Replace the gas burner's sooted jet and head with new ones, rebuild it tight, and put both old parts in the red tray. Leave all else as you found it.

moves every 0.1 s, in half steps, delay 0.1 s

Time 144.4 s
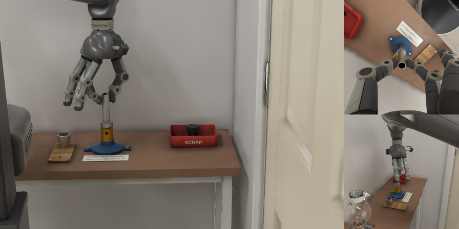C518 R453602620498600498416498445014t500480675i530595676m500518677r470595676e364517584

R503498496500514500500t500498500i500501500m500502500
Rt500497500m500503500
Rt500496500m500504500
hold
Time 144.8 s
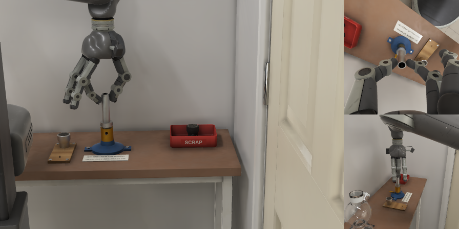C518 R453602620498600499411498454020t500477675i530596676m500521678r470595676e363520585

Ri500505497m500503500r500505497
Rt500498500i500516491m500502500r500517491
R498496500t500498500i500519489m500502500r500517490
R498488500i500519488r500516490
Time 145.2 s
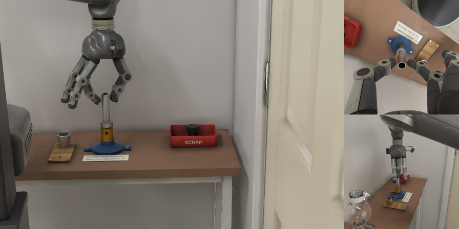C518 R453602620498600499411498454027t500474675i530605671m500524678r470605672e363519585

R500480500i500514489r500512491
R502470500t500499500i500510492r500512491
R496474507504498499500r500509493
R485490521511496498500
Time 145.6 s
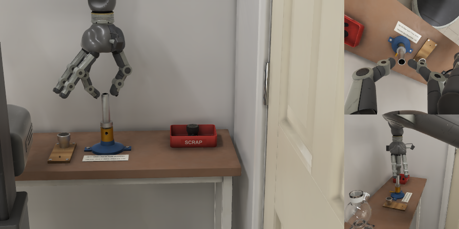C518 R453597620498600499411498454029t500473675i530623659m500525678r470621660e363517584

R470514527517496497500t500491500i500501499m500509500r500502498
R457532522521498496500
R443546511521502498500e433538476
R432554502520506502500r500503497e430542471
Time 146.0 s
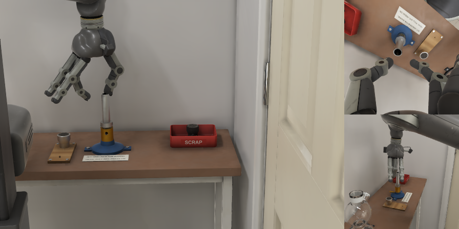C518 R445601626500599512412506452043t500466676i530624657m500532678r470622659e356519581

R431558496519510506500e437544471
R433558490516514510500e445538470
R440556484514518513500
R451550480511522515500
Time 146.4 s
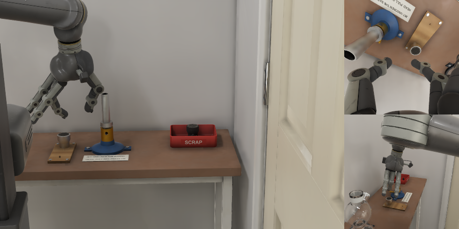C518 R430614625498597525408508461047t500464676i530625657m500534678r470622659e342528575

R465538481507518514500
R479524485503512513500
R489512492500508508500
R496504497
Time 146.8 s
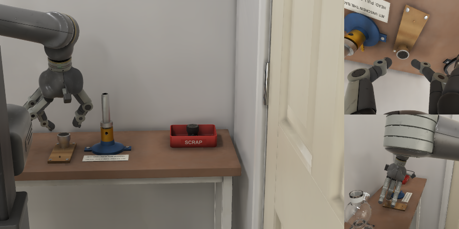C518 R423621621492595531404501474047t500464676i530625657m500534678r470622659e337532572

hold
hold
hold
R500518500
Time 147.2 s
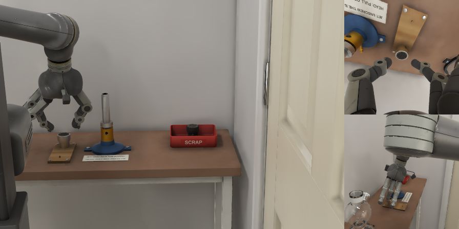C518 R423621621492595531403500474047t500464676i530625657m500534678r470622659e337532572

R500534500
R502536500
R500528500t500503500m500496500r500503497
R500520500t500504500
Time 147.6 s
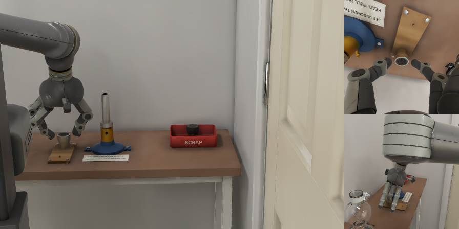C518 R423628621492595530403500474047t500464676i530625657m500534678r470622659e337536573

R500512500t500504500m500496500
R500506500t500504500m500496500r500503497
Rt500504500m500496500
Rt500504500m500496500
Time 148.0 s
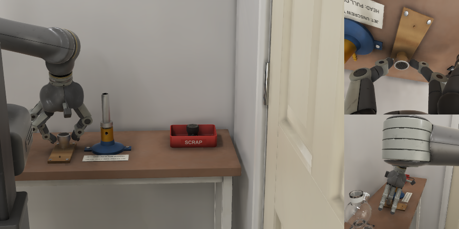C518 R423630621492595531403500474038t500468675i530625657m500529678r470621660e337538573

Rt500504500m500496500
Rt500501500m500500501
R500498500t500511497i500497503m500482494r500502498
R500496500t500523491i500493506m500464483r500498501
R500492500t500533485i500493506m500451472r500495504
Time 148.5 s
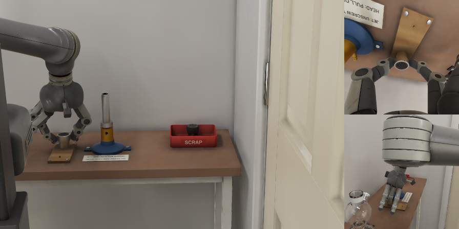C518 R423630621492595531403500474032t500471676i530625657m500526678r470621661e337538573

R500486500i500492506m500453474r500493505
R500478500t500533485i500492506m500453474r500495504
R502466500i500492506r500497502e501484496
R508446502500496498500i500492505r500499500
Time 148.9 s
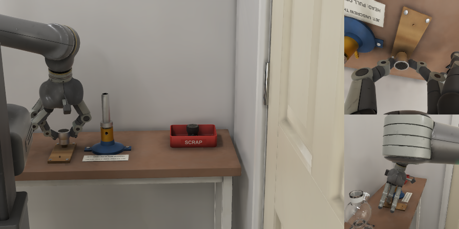C518 R423627621492595531403500474028t500473675i530615665m500524677r470609669e337536573

R514428501499490494500i500492505
R526410501499490494500i500492505r500501499
R538404502499492494500i500492505
R551406500
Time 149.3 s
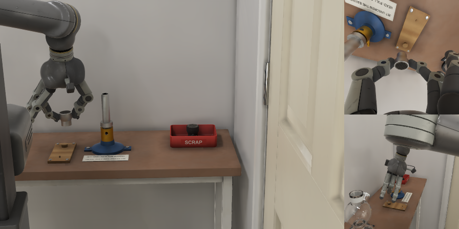C518 R426612622494595530405504469028t500473675i530606671m500524677r470603673e339526571

R560410496500500500500
R567422493500504502500
R571440492499506504500
R566466495499508506500
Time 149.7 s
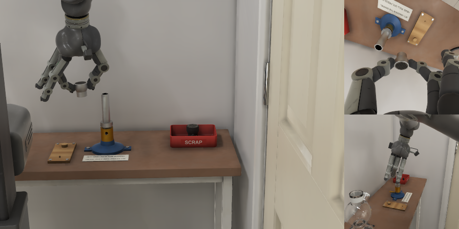C518 R439592620494595530405504468028t500473675i530600674m500524677r470603673e349511573

R560488496501508504500
R544506497501506504500
R525512499
R510508500500502500500
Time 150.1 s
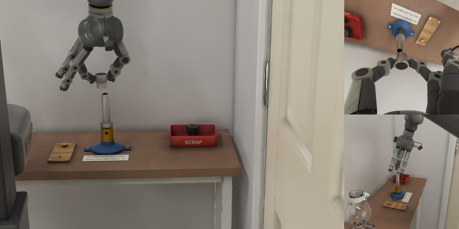C518 R452588619492595530404500473028t500473675i530600675m500524677r470603673e362506578

hold
hold
hold
R500506500
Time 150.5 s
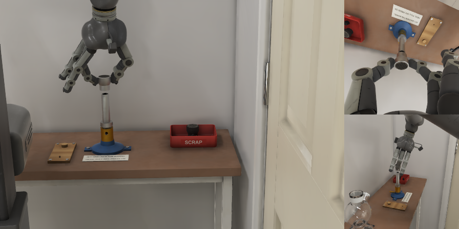C518 R453589619492595531403500474028t500473675i530600675m500524677r470603673e363506579

R500512502
R500516502
R500518500
R500518498
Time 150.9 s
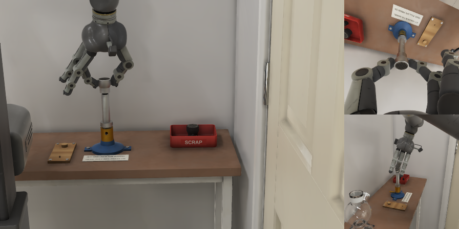C518 R453592620492595530403500474028t500473675i530600675m500524677r470603673e363508580

R500518500
R500520500
R500524502
R500524502
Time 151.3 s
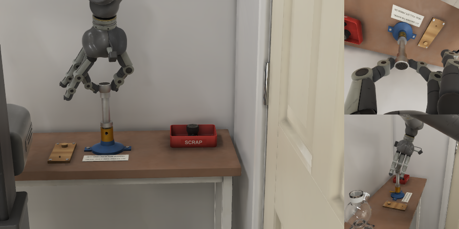C518 R453595619492595531403500474028t500473674i530600675m500525677r470603673e363510581

R500526502
R498530502
R497524504
hold
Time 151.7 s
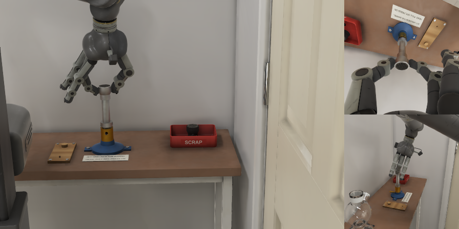C518 R453596619492595531403501474028t500474674i530600675m500525676r470603673e363510581

hold
R498516502
R498508500
R500504500
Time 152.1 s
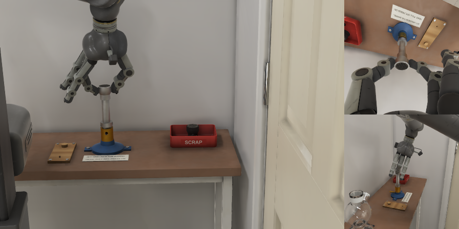C518 R453596619492595531403500474028t500474674i530600675m500525676r470603673e364510581

R500502500
R500500500
hold
hold
R500498500
R500496500
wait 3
Rt500517494m500474490r500503499
Rt500499500m500499500r500501500
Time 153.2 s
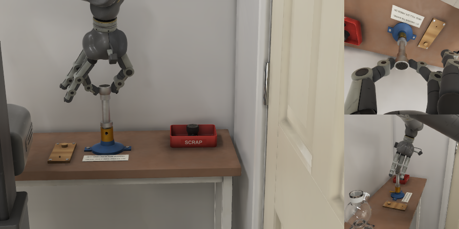C518 R453596619492595530403500474028t500473674i530600675m500525677r470603673e363510581

Rt500499500m500501500
Rt500498500m500502500
hold
Rt500499500i500502499m500501500r500502499
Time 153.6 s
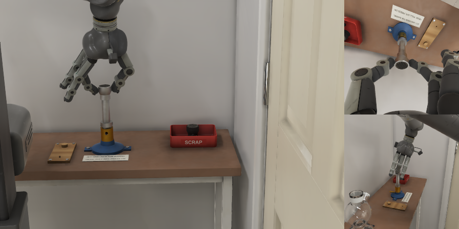C518 R453596619492595531403500474033t500471675i530600675m500528678r470603674e363510581

R498496500t500494500i500509494m500506500r500509494
R500490500t500492500i500514491r500512492
R500482498t500494501i500515490r500516488
R500474500i500515489r500512490
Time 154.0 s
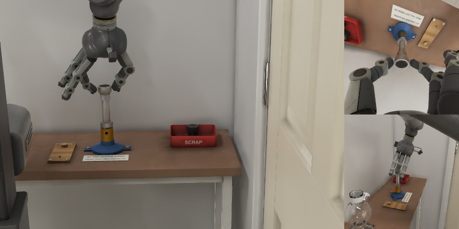C518 R453594619492595531403500474042t500467675i530607670m500532678r470609670e363509580

R494464489499494496500i500511491r500510492
R487458465499484485500i500508493r500509492
R475458442499474475500t500491500m500509500r500507493e438482446
R466458428498468471500e422486433
